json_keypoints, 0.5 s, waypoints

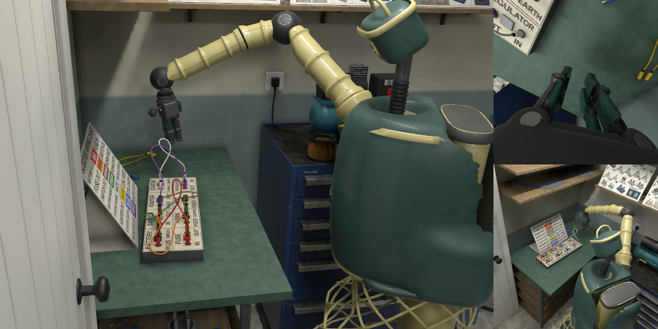R 811 -368 159, -13 -10 -99, 67 -75 -2, 26. Base. Camera 211 1372 813, 16 -91 -38, -98 -19 4
{"arm": {"points": [827.4, -356.6, 277.6, 796.0, -351.4, 159.7, 826.5, -385.6, 159.0]}, "base": [0.0, 0.0, 0.000]}

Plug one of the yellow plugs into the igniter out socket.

{"arm": {"points": [944.2, -458.8, 244.3, 918.7, -455.1, 124.9, 956.4, -481.1, 124.8]}}
